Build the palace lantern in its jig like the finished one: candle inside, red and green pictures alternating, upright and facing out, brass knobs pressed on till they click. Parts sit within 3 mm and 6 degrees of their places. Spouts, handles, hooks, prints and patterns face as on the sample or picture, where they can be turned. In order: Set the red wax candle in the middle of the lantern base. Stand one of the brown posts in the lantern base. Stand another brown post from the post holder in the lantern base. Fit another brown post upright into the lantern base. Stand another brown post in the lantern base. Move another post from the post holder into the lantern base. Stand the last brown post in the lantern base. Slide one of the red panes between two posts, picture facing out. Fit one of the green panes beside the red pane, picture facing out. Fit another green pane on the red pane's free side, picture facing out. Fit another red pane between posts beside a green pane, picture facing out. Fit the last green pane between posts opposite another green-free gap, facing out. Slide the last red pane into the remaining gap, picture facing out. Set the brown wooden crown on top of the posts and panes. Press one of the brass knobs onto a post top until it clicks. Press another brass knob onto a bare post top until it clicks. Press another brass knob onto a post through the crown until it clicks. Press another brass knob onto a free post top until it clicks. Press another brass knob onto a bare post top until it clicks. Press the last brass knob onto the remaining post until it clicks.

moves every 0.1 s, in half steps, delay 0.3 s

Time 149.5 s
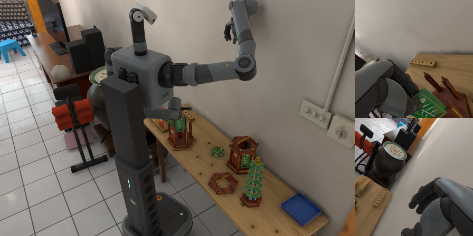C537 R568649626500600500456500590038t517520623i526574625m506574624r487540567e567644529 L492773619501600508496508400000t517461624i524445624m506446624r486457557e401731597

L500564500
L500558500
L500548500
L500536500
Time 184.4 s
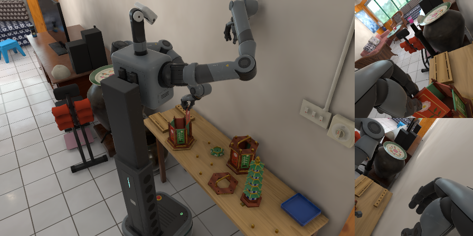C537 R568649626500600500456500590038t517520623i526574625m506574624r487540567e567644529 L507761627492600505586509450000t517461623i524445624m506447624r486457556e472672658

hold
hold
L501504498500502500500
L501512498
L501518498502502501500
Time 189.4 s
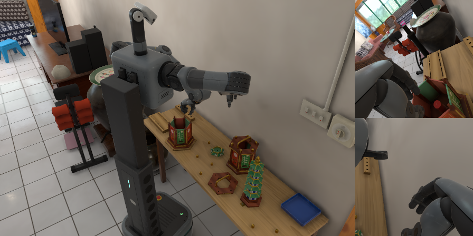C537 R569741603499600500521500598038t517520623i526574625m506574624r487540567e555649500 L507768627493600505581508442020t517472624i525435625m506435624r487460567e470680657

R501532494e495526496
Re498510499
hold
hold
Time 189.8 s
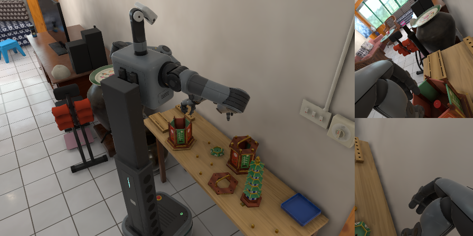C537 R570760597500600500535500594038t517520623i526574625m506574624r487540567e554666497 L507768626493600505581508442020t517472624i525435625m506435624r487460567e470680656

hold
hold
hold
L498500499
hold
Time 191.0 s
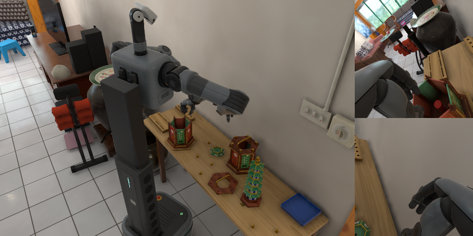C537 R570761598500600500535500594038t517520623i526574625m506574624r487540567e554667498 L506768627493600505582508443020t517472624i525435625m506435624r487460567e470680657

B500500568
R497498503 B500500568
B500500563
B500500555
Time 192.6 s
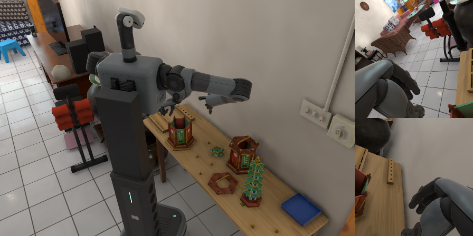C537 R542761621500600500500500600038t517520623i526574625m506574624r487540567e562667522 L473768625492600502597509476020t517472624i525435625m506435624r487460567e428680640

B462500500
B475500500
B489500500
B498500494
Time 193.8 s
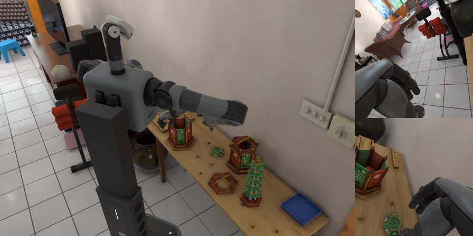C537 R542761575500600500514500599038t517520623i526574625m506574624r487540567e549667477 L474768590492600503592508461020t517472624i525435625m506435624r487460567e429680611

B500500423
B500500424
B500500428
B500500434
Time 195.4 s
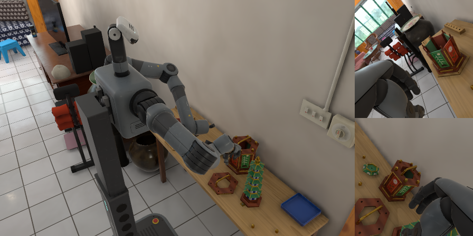C537 R556761507500600500562500578038t517520623i526574625m506574624r487540567e510667417 L505768554495600507560508420020t517472624i525435625m506435624r487460567e480680594

R500504500
R499510502e500510500 L499498502e500504504
R499516502e500516500 Le501508507
R500518500e500520500 Le503510508
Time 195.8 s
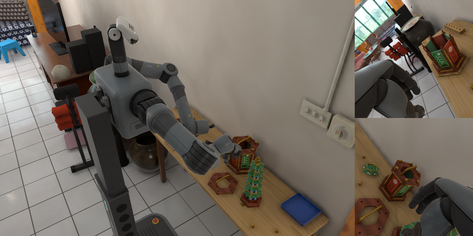C537 R556761507501600500562500578038t517520623i526574625m506574624r487540567e510667417 L505768554495600507560508420020t517472624i525435625m506435624r487460567e480680594

R500522500e500524500 Le503512508
R500528500e500528500 Le502514510
R500534500e500532500 Le502516510
R500536500e500536500 Le502518510
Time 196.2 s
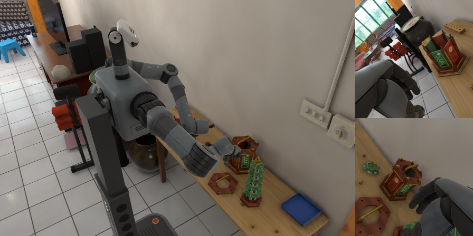C537 R556765507500600500562500578038t517520623i526574625m506574624r487540567e510671417 L505768554495600507560508420020t517472624i525435625m506435624r487460567e480681595

R500538500e500538500 Le502520510
R500540500e500540500 Le502520510
R500542500e500542500 Le500522509
R500544500e500544500 Le500520509
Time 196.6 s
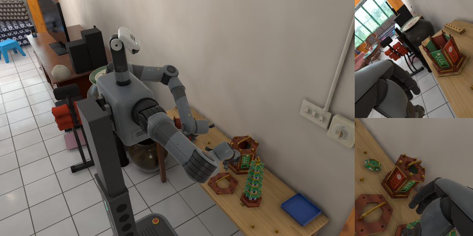C537 R557773507500600500562500578038t517520623i526574625m506574624r487540567e510678417 L505768554495600507560508420020t517472624i525435625m506435624r487460567e480685597

R500544500e500544500 L500500500e501520507
R497542501e500544500 Le501522507
R497538501e500540500 Le500522509
R500538500e500538500 Le500524509
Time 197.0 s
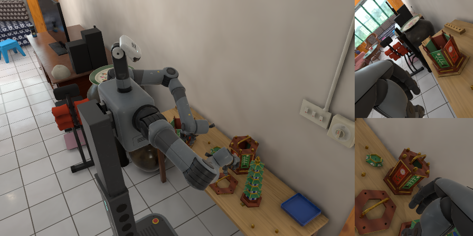C537 R557782507501600500562500578038t517520623i526574625m506574624r487540567e510687417 L505768554495600507560508420020t517472624i525435625m506435624r487460567e480689600

R500536500e500536500 L500500500e499520506
R500532500e500532500 Le500518504
R500528500e500528500 Le500514504
R500524500e500524500 L500502500e501514503
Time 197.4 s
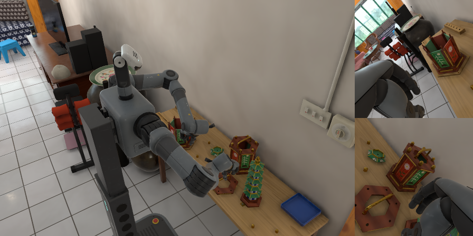C537 R556790507500600500562500578038t517520623i526574625m506574624r487540567e510696417 L505768554495600506560508420020t517472624i525435625m506435624r487460567e480694602

R500516500 Le499510502
R500512500e500514500 Le500506500
R500508500
hold
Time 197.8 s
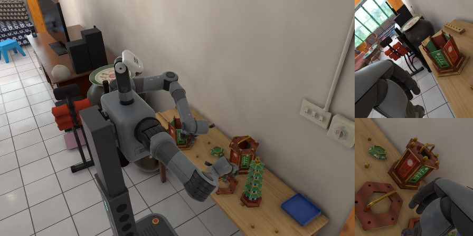C537 R557797507500600500562500578038t517520623i526574625m506574624r487540567e510702417 L505768554495600507560508420020t517472624i525435625m506435624r487460567e480697603

hold
hold
L491506487501486498500t500501500i500499500m500499500e504494491
L480510471501470498500t500503500i500496500m500496500e508494482
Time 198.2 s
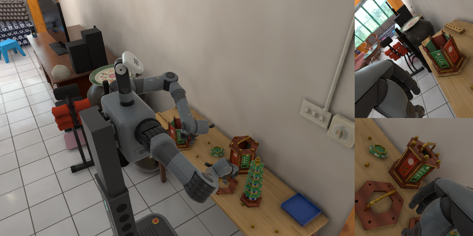C537 R557798507500600500562500578038t517520623i526574625m506574624r487540567e510704417 L505768554495600507560508420020t517472624i525435625m506435624r487460567e480698603

L469516451502452496500e506516481
R498502499 L460524438501436494500e502536486
L460526434500428496500e500536491
L466526434500428496500e498530495
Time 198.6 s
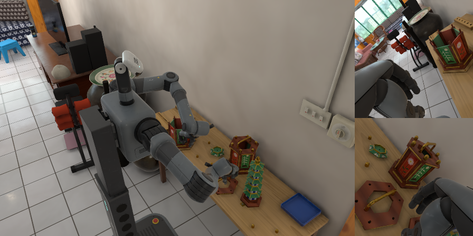C537 R557798507501600500562500578038t517520623i526574625m506574624r487540567e510704417 L502769550495600506571508430024t517473624i525433625m506433624r487460567e481697601

L471528437500428496500e496528498
L481528439498426495500
L495530443498426495500
L511534450498428495500
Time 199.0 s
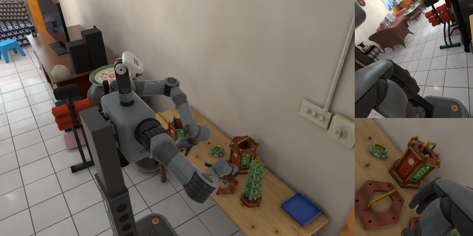C537 R556798507500600500562500578038t517520623i526574625m506574624r487540567e510704417 L494775536497600505597505475027t517475624i525431625m506431624r487460567e481704598

L537538462497428497500
L562538475497428497500e490524508
L576534488497428497500e488520512
L581532499497428497500e486516516
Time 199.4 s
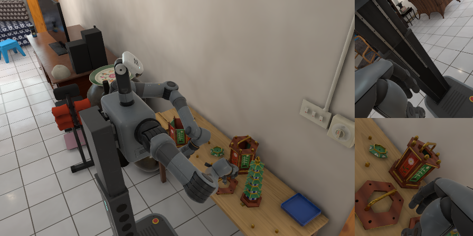C537 R556798507501600500562500578038t517520623i526574625m506574624r487540567e510704417 L495782524498600503596501529027t517475624i525431625m506431624r487460567e480711599

L584528509498428495500
L584524514498428495500
L586520519497426497500
L586518523497428497500e489506519
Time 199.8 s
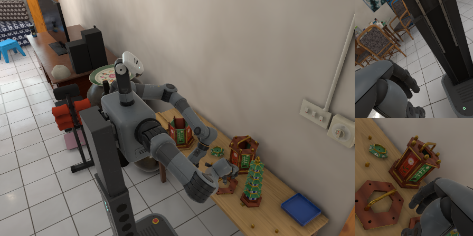C537 R557798507500600500562500578038t517520623i526574625m506574624r487540567e510704417 L511789521498600501567501574027t517475624i525431625m506431624r487460567e477715601

L589520527497428497500e491500516
L589520527497428497500
L588524529497428497500
L586534528497428497500
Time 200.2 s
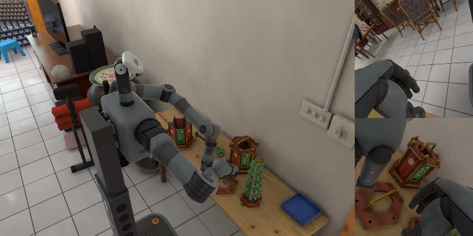C537 R556798507500600500562500578038t517520623i526574625m506574624r487540567e510704417 L529793525499600499519501598027t517475624i525431625m506431624r487460567e475718604

L577546524497434497500
L565556521499446497500e505516474
L542550514499466497500e505516474
L521538507499484497500
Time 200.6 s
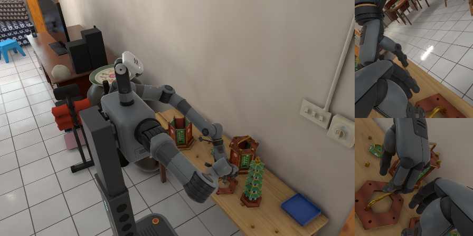C537 R556798507501600500562500578038t517520623i526574625m506574624r487540567e510704417 L547800530501600497467504594027t517475624i525431625m506431624r487460567e474719604

L506522505
hold
hold
L500500500
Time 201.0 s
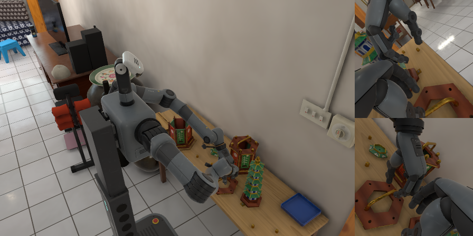C537 R557798507500600500562500578038t517520623i526574625m506574624r487540567e510704417 L555809532502600495447505584027t517475624i525431625m506431624r487460567e475723599

L500502500
L498510499
L497520501
L497530501
L497540501500502500500
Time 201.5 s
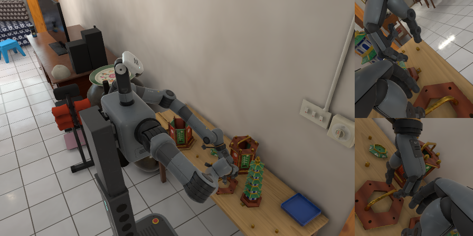C537 R556798507500600500562500578038t517520623i526574625m506574624r487540567e510704417 L555810533502600496447505585027t517475624i525431625m506431624r487460567e475724599

L496542498
L498538499
L500528500
L500520500
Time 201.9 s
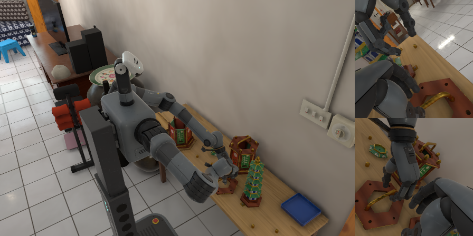C537 R556798507501600500562500578038t517520623i526574625m506574624r487540567e510704417 L555816533502600496448505585027t517475624i525431625m506431624r487460567e474728595

hold
hold
hold
hold
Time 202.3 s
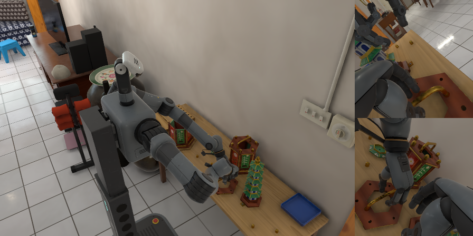C537 R556798507500600500562500578038t517520623i526574625m506574624r487540567e510704417 L554823533502600496448505585027t517475624i525431625m506431624r487460567e473732591

hold
Lt500495500i500503500m500502500
Lt500493500i500505500m500505500
Lt500493500i500505500
Lt500494500i500505500m500505500
Lt500494500i500505500m500505500
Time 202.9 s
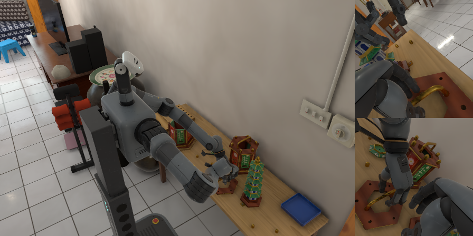C537 R556798507500600500562500578038t517520623i526574625m506574624r487540567e510704417 L554823533502600496448505585027t517475624i525431625m506431624r487460567e473732590

Lt500494500i500505500m500505500
Lt500500499i499505500m500505500
Li499506500m500505500
Lt501495498i500502499m500501499
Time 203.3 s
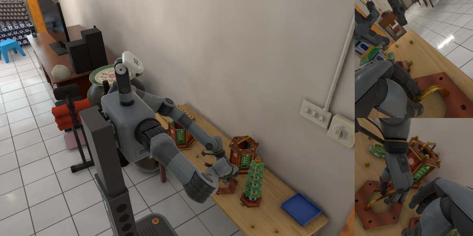C537 R556798507500600500562500578038t517520623i526574625m506574624r487540567e510704417 L554823533502600496448505585012t517466624i525438625m506438625r487460567e473732590

Lt501488498i500502499m500501499r500500498
Lt502483496i500503498m500502498r500500497
Li500505498m500504498
Li499507498m500506498r500500497
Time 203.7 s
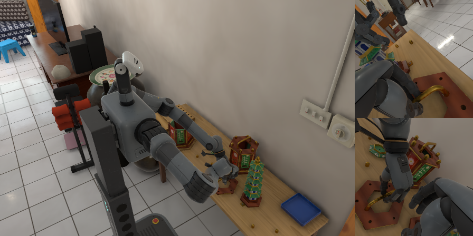C537 R556798507500600500562500578038t517520623i526574625m506574624r487540567e510704417 L554823533502600496448505585007t516467624i524443625m506443625r487460567e473732590

Lt501489496i499508497m500507497r500500497
Lr500500497
Lt501488496m500506497r500500497
hold
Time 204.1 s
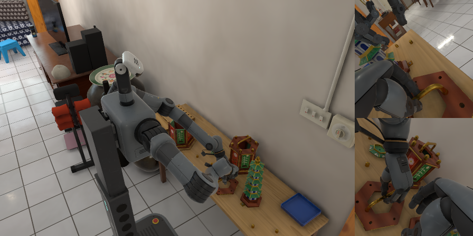C537 R556798507500600500562500578038t517520623i526574625m506574624r487540567e510704417 L554823533502600496448505585005t517462624i525441625m506441625r487460563e473733590

Li500506498r500499497
hold
hold
Lr500499499
hold
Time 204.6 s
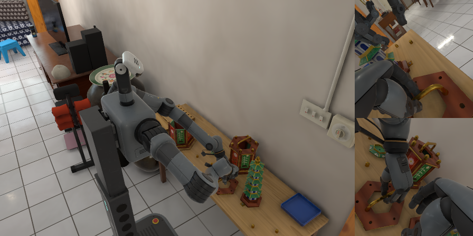C537 R556798507500600500562500578038t517520623i526574625m506574624r487540567e510704417 L554823533502600496448505585005t516462624i525442625m506441624r487460559e473733590

hold
R498492486500510500500 L499478502t502484494i499508497m500507497r500499499
R495486467500524500500 L499456502t502483494i499509497m500508497e509468535
R491490441498540499500 L499430502
R491496422498554499500 L497410501
R501498410501562498500 L497398503
